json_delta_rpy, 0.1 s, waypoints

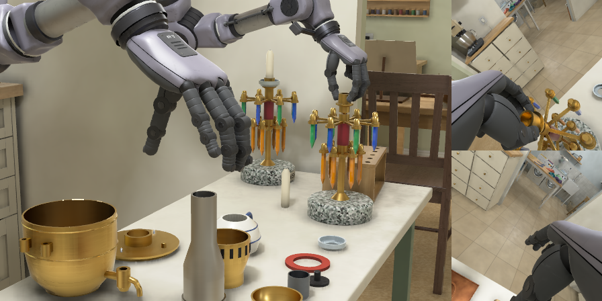R 600 -440 332, 0 0 -100, 100 0 0, 96, tips 15 -12 123, 26 105 124, 5 106 125, -16 106 122, -40 102 103. L 497 404 284, -1 1 -100, -99 15 1, 21, tips 15 -28 124, 22 -63 125, 5 -64 125, -12 -42 57, -27 -39 53. Base. Camera 989 -1107 506, -45 86 -22, 88 47 1

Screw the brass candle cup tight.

{"right": {"position": {"x": 0.2, "y": -0.1, "z": -0.6}}, "left": {"position": {"x": 0.5, "y": 1.1, "z": -0.4}, "rotation": {"roll": -0.6, "pitch": 0.1, "yaw": -49.8}, "grip": 0.07, "thumb": {"thumb_x": 1.1, "thumb_y": -18.4, "thumb_z": -5.1}, "index": {"index_x": -0.9, "index_y": 7.5, "index_z": -2.1}, "middle": {"middle_x": 0.0, "middle_y": 7.5, "middle_z": -2.7}, "ring": {"ring_x": 0.2, "ring_y": 0.2, "ring_z": 0.0}, "little": {"little_x": 0.2, "little_y": -0.2, "little_z": -1.1}}, "base": {"forward": 0.1, "left": -0.1, "turn_left": 0.0}}
